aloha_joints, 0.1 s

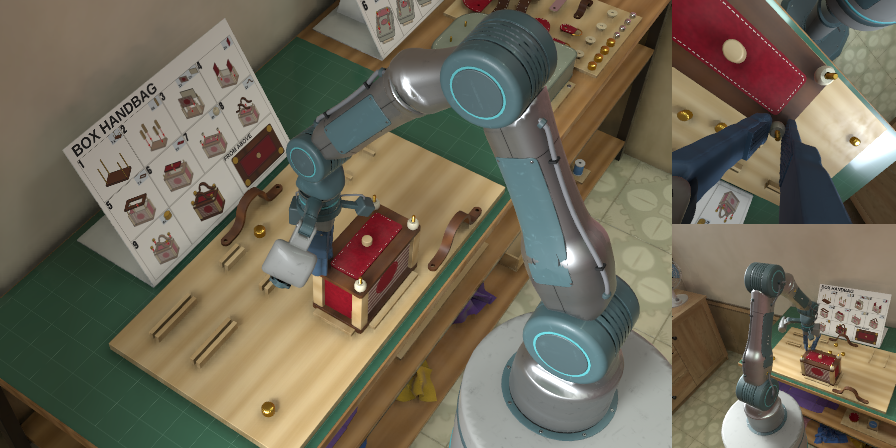R joints -10 20 123 8 39 -29, 449 97 141, -4 8 -100, -54 84 9, 17. Torso joints 176. Camera -260 774 1404, 45 -46 -76, -71 -70 0
[-0.179, 0.357, 2.145, 0.139, 0.673, -0.505, 0.19, 0.176]

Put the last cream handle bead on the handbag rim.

[-0.180, 0.359, 2.146, 0.140, 0.670, -0.504, 0.36, 0.176]
